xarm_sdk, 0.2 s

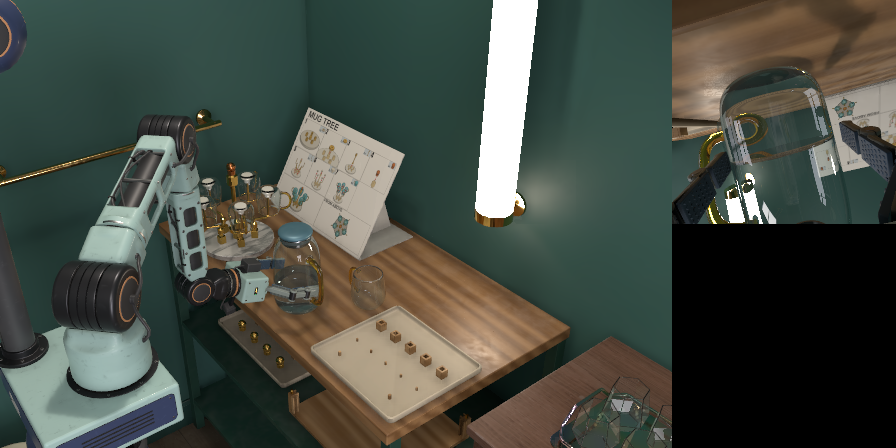R 564 248 880, 95 0 -31, 0 100 0, 136. Base. Camera -236 -1011 1894, 51 70 -51, 80 -59 -2
arm.set_servo_cartesian([563.9, 247.7, 880.4, -179.2, 72.1, -179.3])
arm.set_gripper_position(838)
base.move(0.0, 0.0, 0.0)

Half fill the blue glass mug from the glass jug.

arm.set_servo_cartesian([564.0, 247.8, 880.5, -180.9, 72.1, -180.8])
arm.set_gripper_position(616)
base.move(0.2, 0.2, 0.0)
